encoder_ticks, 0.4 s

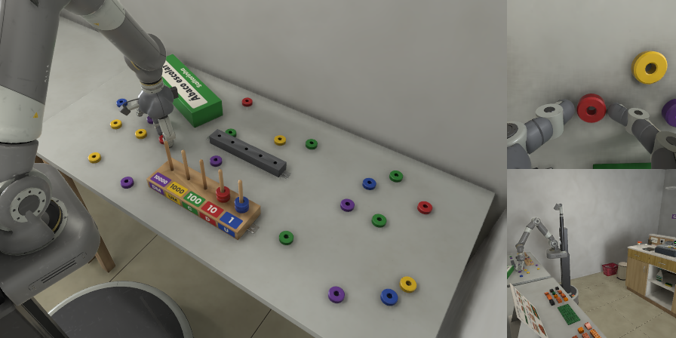R joints -17 29 11 118 -20 40 -55, 479 210 23, 0 0 -100, 18 98 0, 39, tips 0 -32 176, 30 124 157, 0 30 178, -30 125 157. Torso joints 695. Base. Camera 94 -692 880, 43 53 -73, 77 -64 -2
1856,2373,2177,3389,1823,2506,1418,39,0,-32,176,30,124,157,0,30,178,-30,125,157,695,0,0,2048

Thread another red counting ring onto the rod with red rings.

1857,2375,2178,3389,1825,2502,1417,19,0,-30,176,30,124,157,0,27,179,-30,125,157,695,0,0,2048
